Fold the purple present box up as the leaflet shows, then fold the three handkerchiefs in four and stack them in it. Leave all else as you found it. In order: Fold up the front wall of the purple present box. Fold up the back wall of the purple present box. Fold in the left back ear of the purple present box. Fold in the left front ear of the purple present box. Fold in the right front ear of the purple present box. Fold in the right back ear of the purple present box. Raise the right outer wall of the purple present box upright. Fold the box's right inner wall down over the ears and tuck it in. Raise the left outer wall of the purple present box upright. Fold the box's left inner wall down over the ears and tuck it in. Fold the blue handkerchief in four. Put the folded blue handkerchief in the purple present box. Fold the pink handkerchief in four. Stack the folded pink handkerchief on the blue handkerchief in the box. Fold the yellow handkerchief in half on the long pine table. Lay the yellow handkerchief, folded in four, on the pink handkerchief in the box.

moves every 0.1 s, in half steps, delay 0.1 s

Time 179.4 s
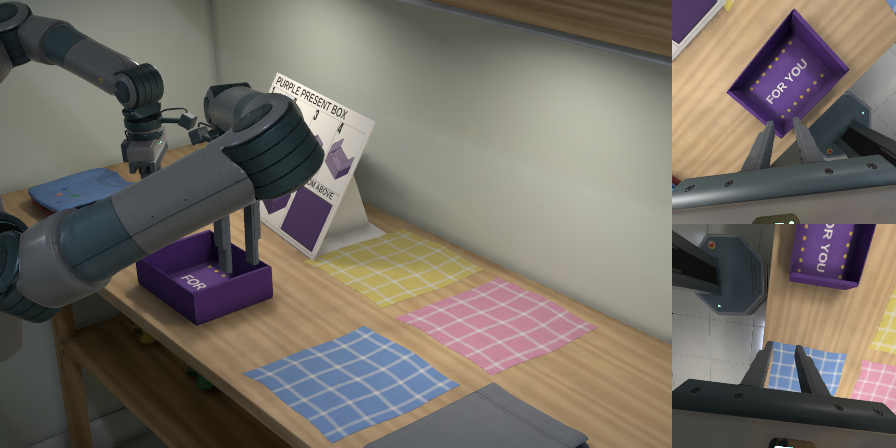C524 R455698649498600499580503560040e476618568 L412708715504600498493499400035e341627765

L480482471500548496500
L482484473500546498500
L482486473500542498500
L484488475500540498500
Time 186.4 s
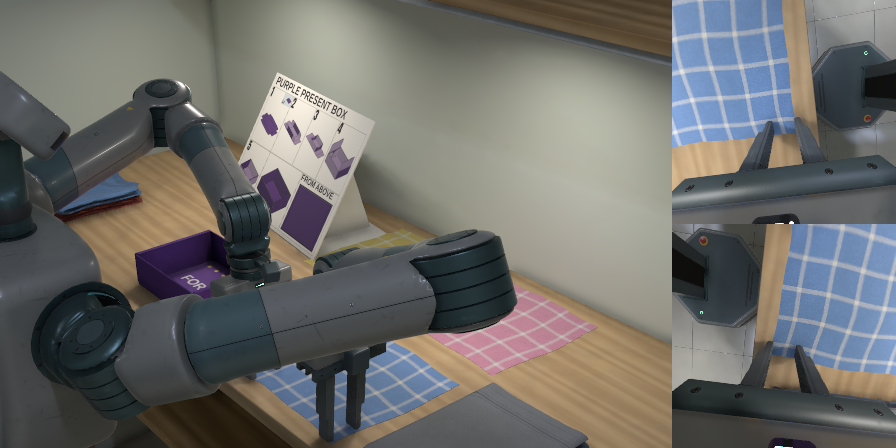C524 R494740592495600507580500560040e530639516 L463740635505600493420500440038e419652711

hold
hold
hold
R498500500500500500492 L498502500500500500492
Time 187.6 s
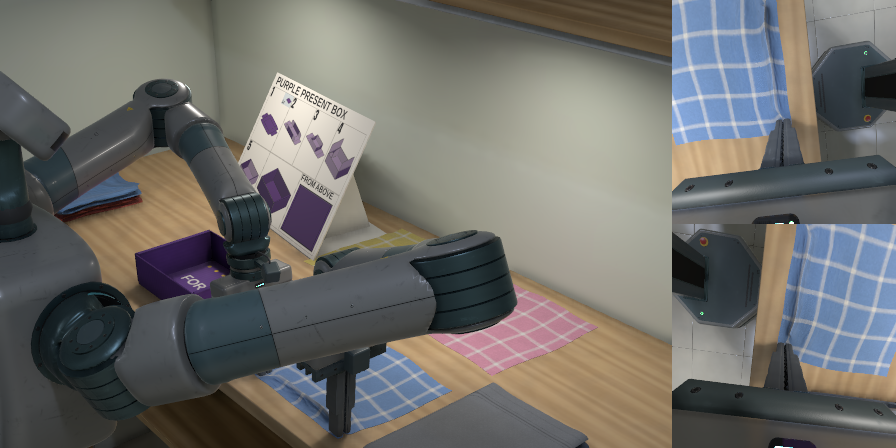C524 R494740592495600508580500560002e530639516 L463740635505600493420500440002e419652711

hold
hold
hold
R502488500 L500490502
R504476502 L504476504
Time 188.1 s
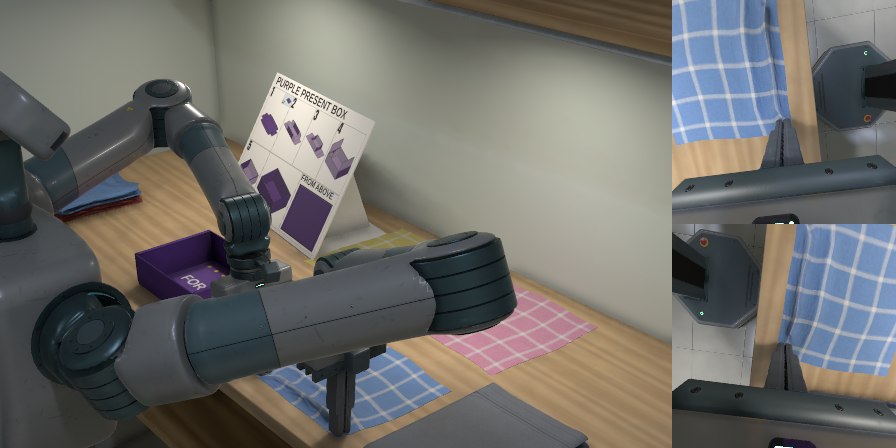C524 R494740592494600508580500560002e530639516 L463740635505600493420500440002e419652711

R508464505 L509464507e492476501
R511458509 L511456509e490472501
R515456513498500500500e492472505 L517454513498500502500e488474501
R521456517496500502500 L523454516496500504500
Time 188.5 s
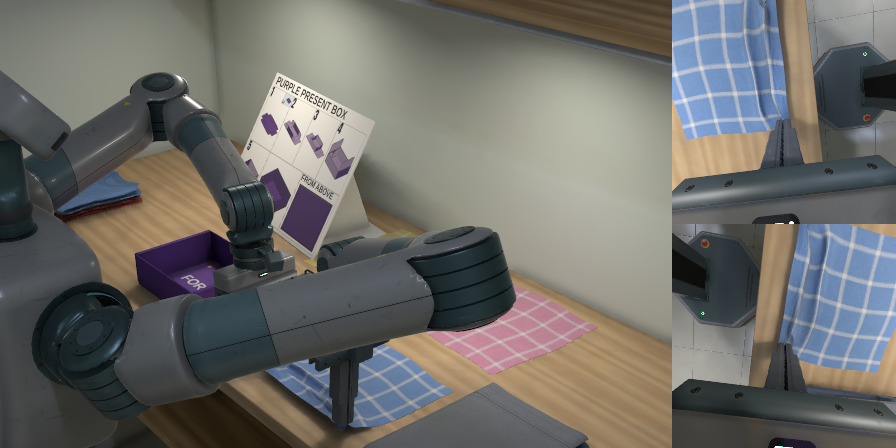C524 R496735593494600508580500560002e529637514 L465735636505600493420500440002e418649711

R532454524494500504500 L534454526496500506500
R540456529492500507500 L542456531495500508500
R548462535491500513500 L551462537491500513500
R555470538487500517500 L557470540487500517500
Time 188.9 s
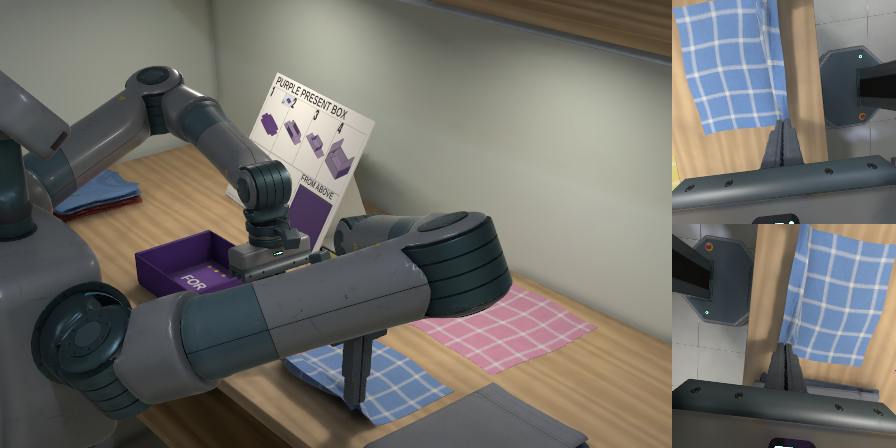C524 R501728596492600505580504561002e528633515 L470728640502600490420496440002e417646711

R561482542483500521500 L563480544483500521500
R565490544482500523500e513518573 L567490548482500523500
R565502544480500525500e514526583 L567502548482500525500
R561510544482500525500e512530589 L565512546482500525500
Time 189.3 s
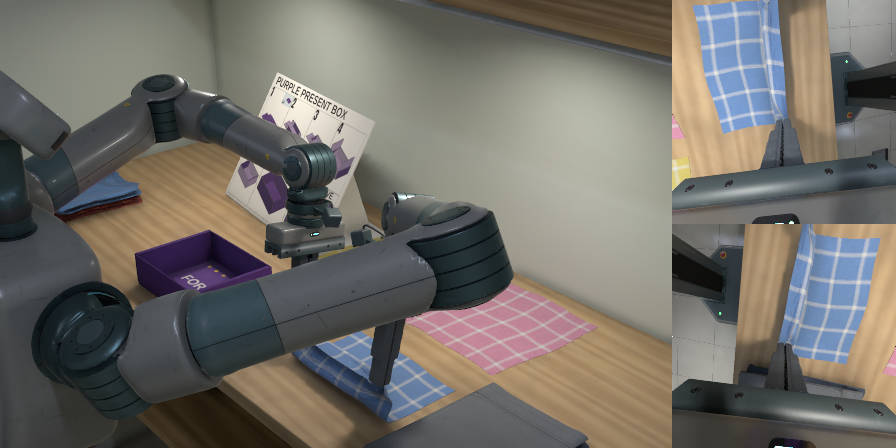C524 R511725603480598496578519559002e529635523 L481725647490598482422481441002e419649711

R557520540484500523500e512540589 L561520542484500523500
R553524537485500519500e510542584 L555526538485500519500
R546530531487500515500e509548578 L546530535487500517500
R538532528489500513500e507548570 L540534529491500513500
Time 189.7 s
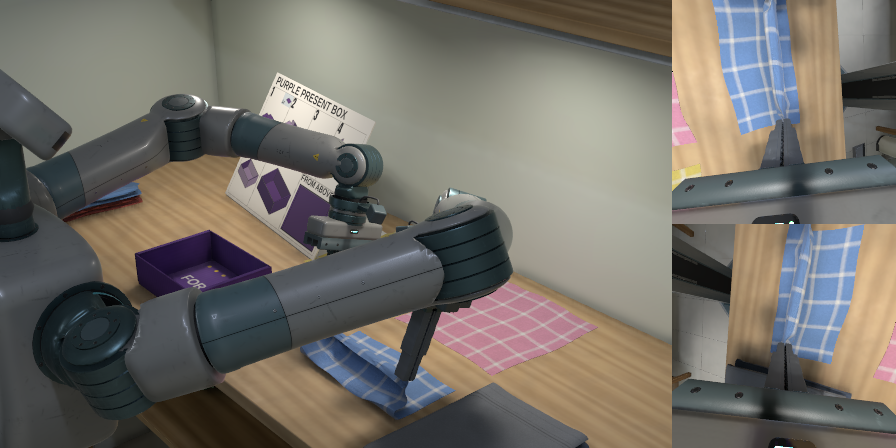C524 R520729610467593487575534557002e531640536 L491728654478593472425465444002e427657706

R530534522493500509500e506546558 L532536522493500511500
R521534517494500506500e503538546 L523536516
R515534511 L515536513498500504500
R511532507 L511534509
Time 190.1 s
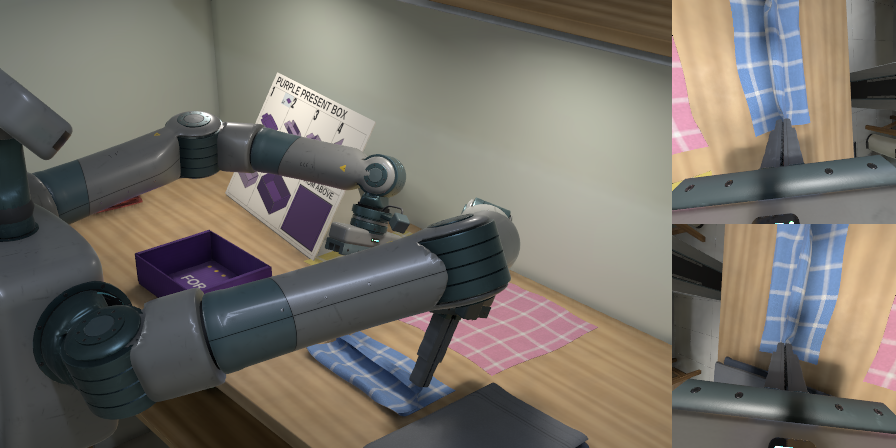C524 R526734613462591483573541555002e532647545 L496734657472591468427458445002e433663701

R504524506 L504526506
R502512502 L502514504500500500500
L500504502
hold
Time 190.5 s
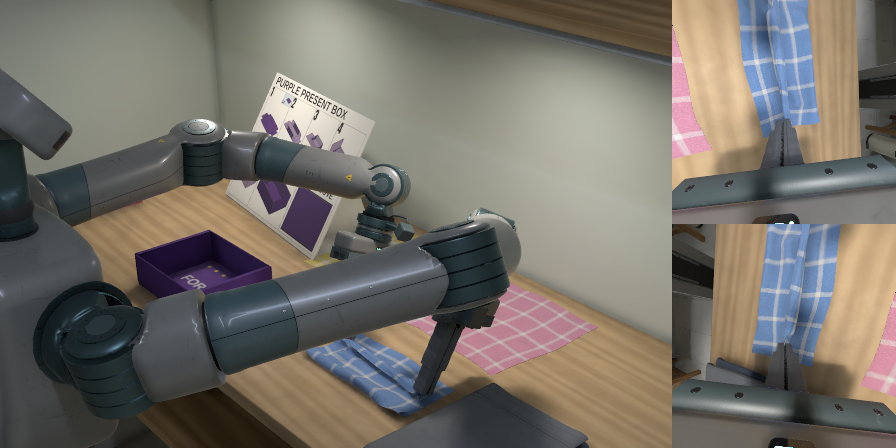C524 R527738614461590482572542555002e532650547 L498738658471590468428458445002e434667700

hold
hold
hold
R498496500498500500510 L496494500500500500506
R498492500498500500518 L496492500500500500518
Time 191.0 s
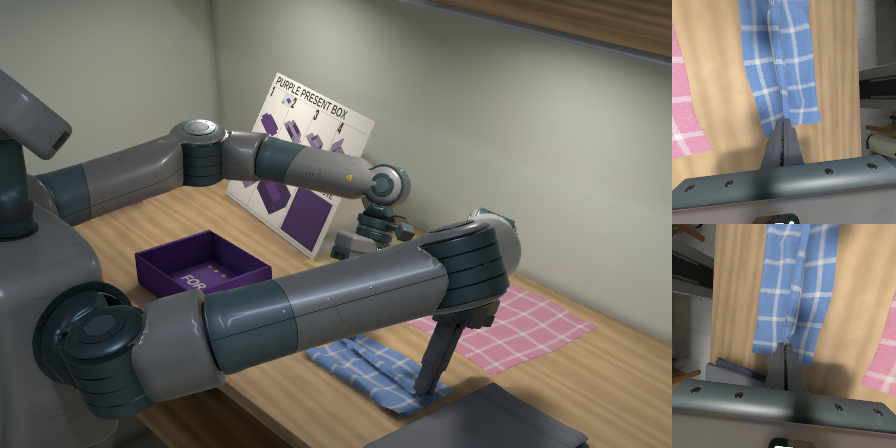C524 R527738614461591482572542555004e532650547 L498738658471590468428458445004e434667700

R498488500 L496488500
R498488500500500500515 L498490500500500500515
R498486500 L498486500
R498488500500500500515 L498490500500500500515
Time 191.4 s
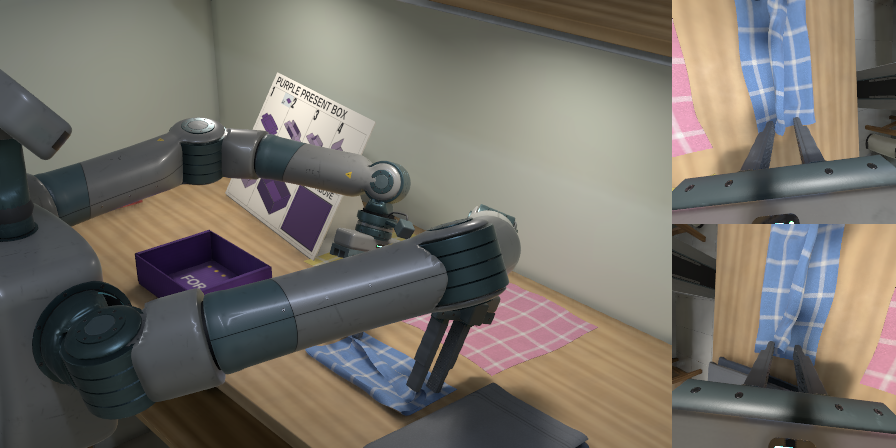C524 R527737614461590482572542555035e532649547 L497737658471590468428458445035e434666700

R498488500 L498488500
hold
R496494500
hold
